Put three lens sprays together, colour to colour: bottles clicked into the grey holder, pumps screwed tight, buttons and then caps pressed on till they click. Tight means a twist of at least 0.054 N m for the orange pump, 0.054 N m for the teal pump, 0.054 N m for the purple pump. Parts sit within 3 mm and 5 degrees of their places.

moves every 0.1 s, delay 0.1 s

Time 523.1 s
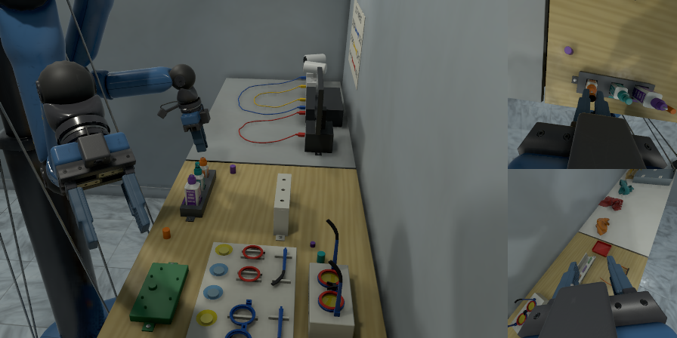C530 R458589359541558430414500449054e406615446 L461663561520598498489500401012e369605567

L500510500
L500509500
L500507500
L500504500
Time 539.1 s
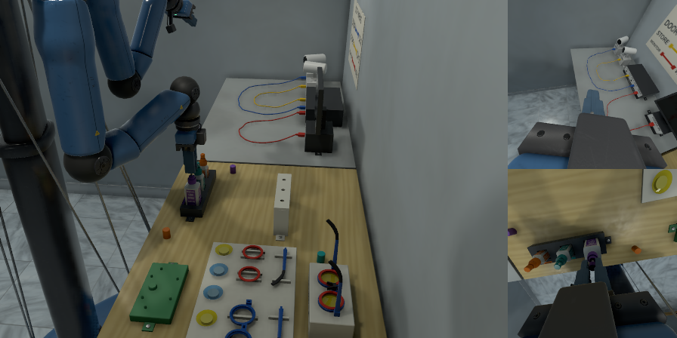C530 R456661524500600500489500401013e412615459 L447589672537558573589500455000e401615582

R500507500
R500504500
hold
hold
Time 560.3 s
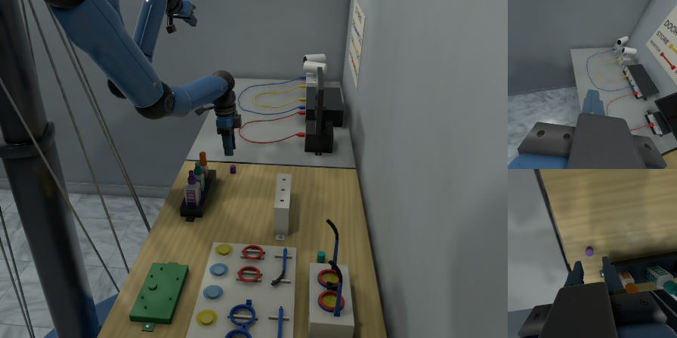C530 R482674577509600498488499401037e439600509 L447589672537558573589500455000e401615582

R501514501
R500507500
R500503500
hold
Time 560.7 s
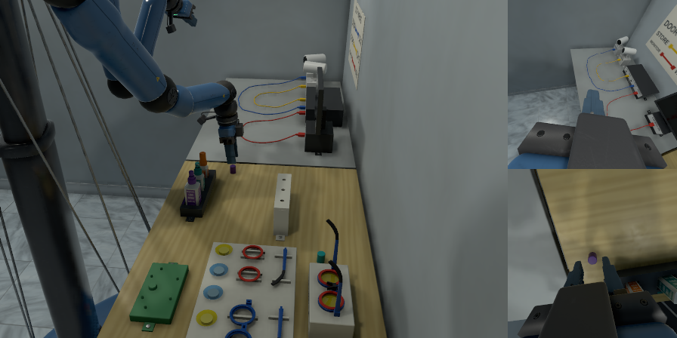C530 R483681578510600499488500401037e441597512 L447589672537558573589500455000e401615582

hold
hold
hold
R500506500
R500512500
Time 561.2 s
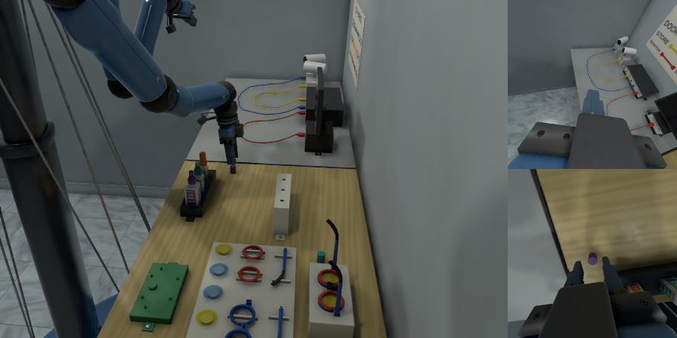C530 R483682578510600499488500401037e441597512 L447589672537558573589500455000e401615582

R500515501
R500515501
R500512500
R500508500
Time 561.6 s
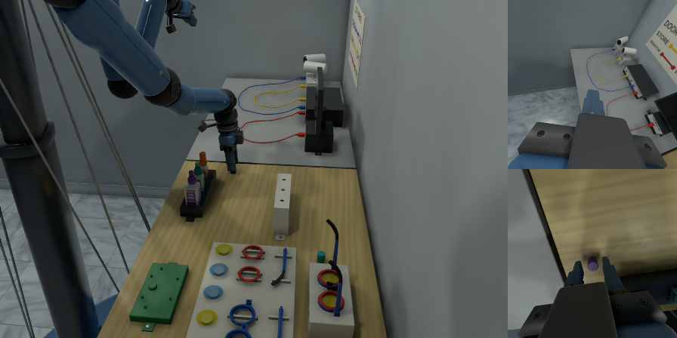C530 R483688578510600499488500401037e443594515 L447589672537558573589500455000e401615582

R500504500
R500501500
hold
R499500499499500500474
hold
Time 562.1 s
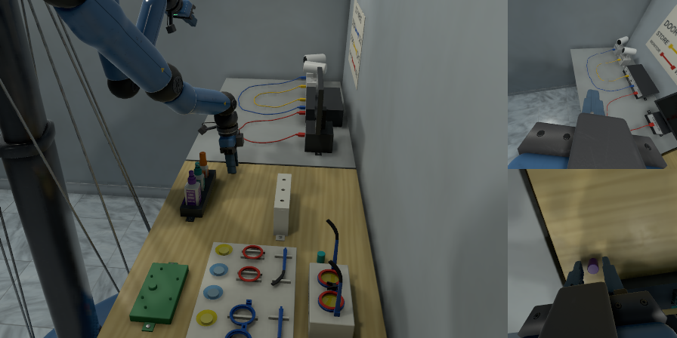C530 R483689578510600499488500401037e444592517 L447589672537558573589500455000e401615582

hold
hold
hold
hold
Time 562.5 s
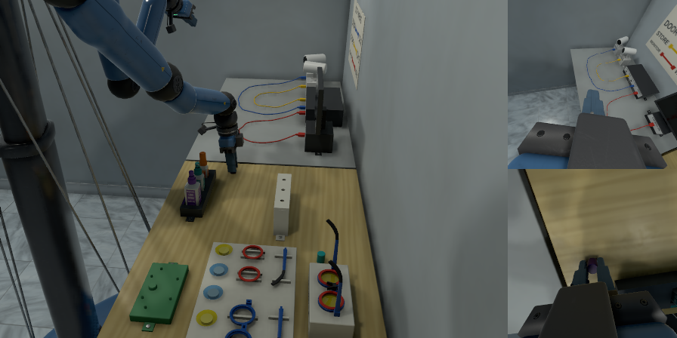C530 R483689578510599498488499401019e444592518 L447589672537558573589500455000e401615582

hold
hold
R499490498
R498480495
R495475488
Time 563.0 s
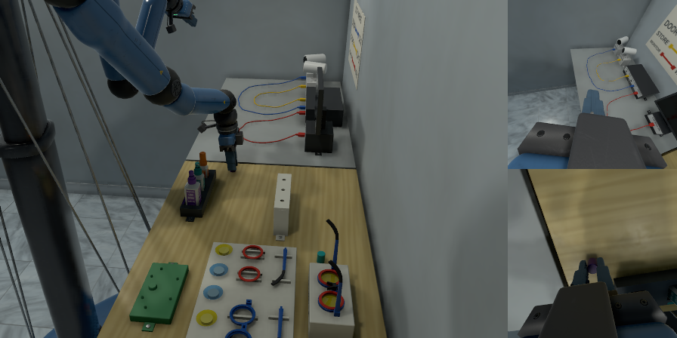C530 R483685577510599498488499401019e441597513 L447589672537558573589500455000e401615582

R491471482
R487469474500500500500
R484468467
R481470462
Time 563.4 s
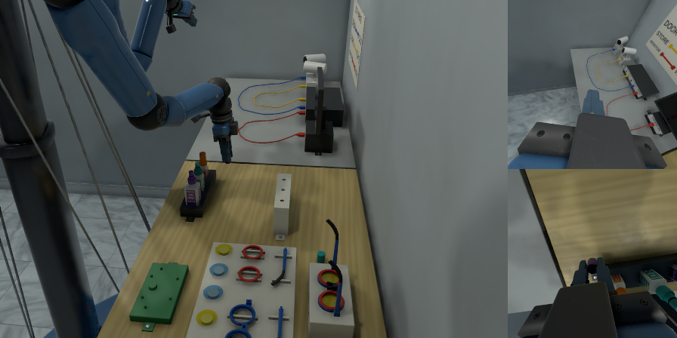C530 R477672566510599499489500401019e433607497 L447589672537558573589500455000e401615582

R480473459
R480475458
R479475457
R479476457
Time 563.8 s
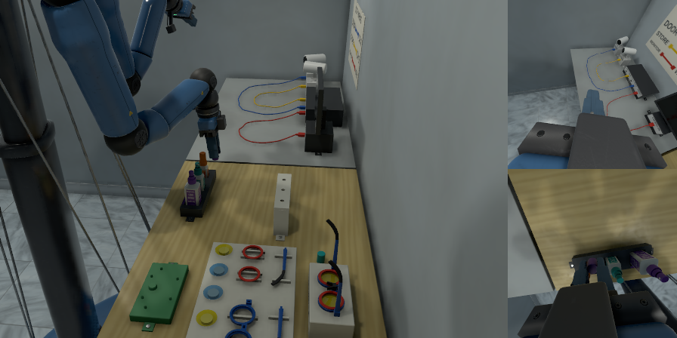C530 R468660548510599499489500401019e424614480 L447589672537558573589500455000e401615582

R479476457
R479479459
R481482461
R485490468
